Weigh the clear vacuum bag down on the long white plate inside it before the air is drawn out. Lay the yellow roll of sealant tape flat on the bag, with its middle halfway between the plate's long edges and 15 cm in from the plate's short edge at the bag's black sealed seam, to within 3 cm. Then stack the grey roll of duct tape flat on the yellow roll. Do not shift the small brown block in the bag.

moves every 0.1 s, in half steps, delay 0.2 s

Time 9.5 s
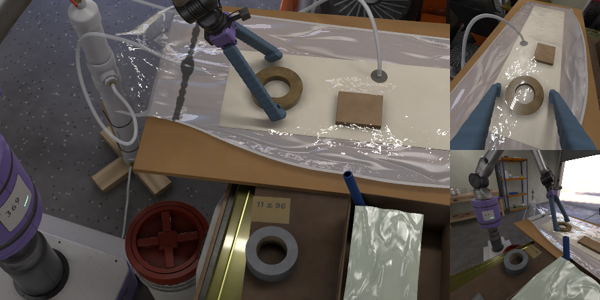C559 R509897540548587500501500400184e405715511

hold
R493484500
R483468500
R470446497
R459430492499502502500
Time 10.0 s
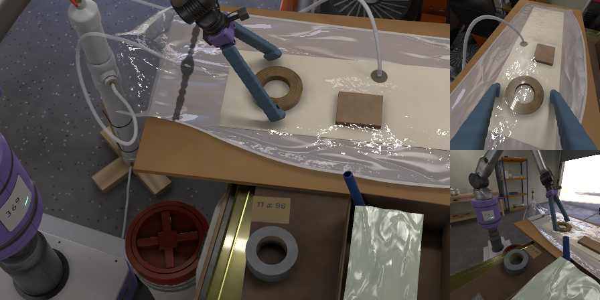C559 R508895540549587501501501400190e404714511

R456428465499504502500
R461442436499508502500
R472464410499512502500
R481480398499514502500
R487492393499516502500
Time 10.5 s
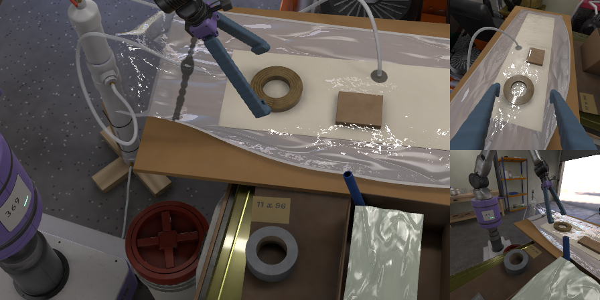C559 R499880533549587499498501400190e392700504

R490496393497516500500
R492500397497516500500
R490500396497516500500
R492498394497518500500
R493498395497518500500
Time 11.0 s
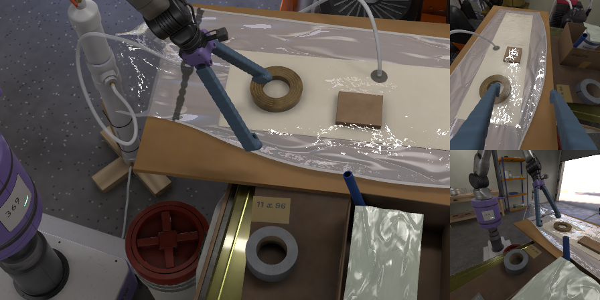C559 R496878502548587493483501401190e391694491

R492498397497516500500
R492498394497516500500
R492498394497516500500
R492500397497518500500
R492500397497518500500
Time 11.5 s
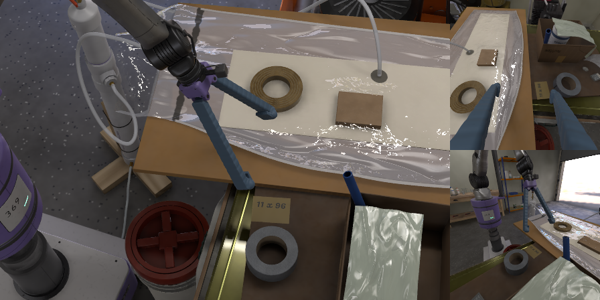C559 R495878472546587486469501405190e392692477

R493500395496516499500
R493502395496516499500
R495504396498516499500
R498506399498516499500
R498506402497516500500
